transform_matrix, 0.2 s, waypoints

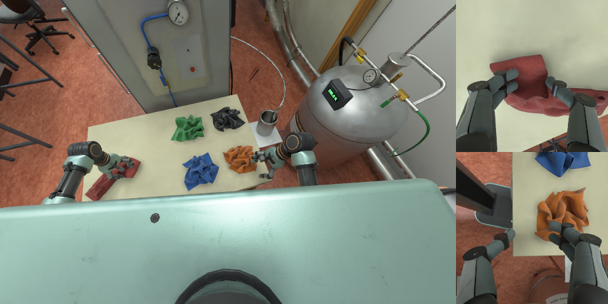R 321 -155 892, -5 42 -90, 96 25 7, 55, tips 0 -36 145, 12 35 147, -12 36 147. L 375 489 816, 0 0 -100, -85 53 0, 45, tips 0 31 146, 12 -30 147, -12 -31 147. Base. Head -4 66. Camera 111 -3 1560, 41 -3 -91, -7 -100 0
right matrix: -0.260 0.965 -0.045 0.321 0.869 0.254 0.424 -0.155 0.421 0.071 -0.904 0.892; gripper: 0.055; thumb: 0.000 -0.036 0.145; index: 0.012 0.035 0.147; middle: -0.012 0.036 0.147
left matrix: -0.532 -0.847 0.000 0.375 -0.847 0.532 0.001 0.489 0.000 0.001 -1.000 0.816; gripper: 0.045; thumb: 0.000 0.031 0.146; index: 0.012 -0.030 0.147; middle: -0.012 -0.031 0.147
base: 0.000 0.000 0.000
head: -0.068 1.151

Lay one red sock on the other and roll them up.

right matrix: -0.259 0.965 -0.046 0.321 0.869 0.254 0.425 -0.155 0.422 0.071 -0.904 0.892; index: 0.012 0.036 0.147; middle: -0.012 0.035 0.147
left matrix: -0.532 -0.847 0.000 0.376 -0.847 0.532 0.001 0.490 0.000 0.001 -1.000 0.815; gripper: 0.061; thumb: 0.000 0.040 0.145; index: 0.012 -0.039 0.146; middle: -0.012 -0.039 0.146
